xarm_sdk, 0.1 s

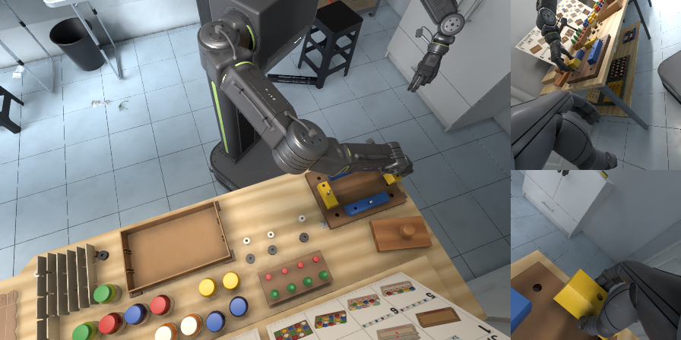R 573 18 42, -1 1 -100, 48 88 0, 32, tips 13 17 105, 20 61 106, 6 61 105, -9 35 47, -18 35 43. L 459 381 75, 0 1 -100, -25 97 1, 50, tips 13 -8 105, 20 -71 105, 5 -70 106, -8 -34 55, -18 -33 50. Base. Camera 497 -561 845, -29 33 -90, 76 65 -1
right.set_servo_cartesian([572.9, 18.2, 41.7, 179.8, -0.7, 151.2])
right.set_gripper_position(339)
right.move_thumb(13.1, 16.6, 104.5)
right.move_index(19.8, 61.4, 105.7)
right.move_middle(5.8, 61.2, 105.5)
right.move_ring(-8.8, 35.0, 47.2)
right.move_little(-18.2, 34.7, 42.8)
left.set_servo_cartesian([458.6, 381.1, 75.0, 179.7, 0.3, -165.3])
left.set_gripper_position(530)
left.move_thumb(12.5, -7.6, 104.9)
left.move_index(19.5, -70.5, 105.4)
left.move_middle(5.2, -70.2, 105.8)
left.move_ring(-8.2, -34.0, 55.2)
left.move_little(-17.5, -33.1, 50.1)
base.move(0.0, 0.0, 0.0)

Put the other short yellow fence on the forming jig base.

right.set_servo_cartesian([572.4, 18.1, 35.4, 179.8, -0.7, 151.2])
right.set_gripper_position(184)
right.move_thumb(16.1, 36.6, 99.5)
right.move_index(18.7, 50.9, 103.6)
right.move_middle(5.4, 50.8, 102.4)
right.move_ring(-8.9, 35.1, 47.0)
right.move_little(-17.9, 34.7, 42.6)
left.set_servo_cartesian([458.5, 381.0, 75.0, 179.6, 0.3, -165.3])
left.set_gripper_position(534)
left.move_thumb(12.6, -7.7, 105.0)
left.move_index(19.5, -70.2, 105.4)
left.move_middle(5.1, -70.0, 105.8)
left.move_ring(-8.2, -34.0, 54.9)
left.move_little(-17.3, -33.1, 50.3)
